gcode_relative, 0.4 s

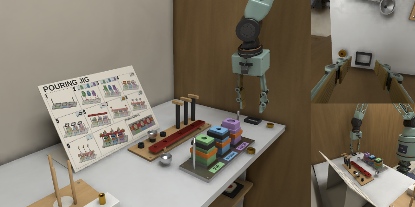R 726 -309 91, 0 -28 -96, 100 0 0, 70. Camera 323 697 456, 66 -68 -32, -72 -69 -3

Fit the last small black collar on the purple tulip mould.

G91 G1 X0.8 Y-15.3 Z-26.3 A-0.4 B0.1 C0.0 S70.3
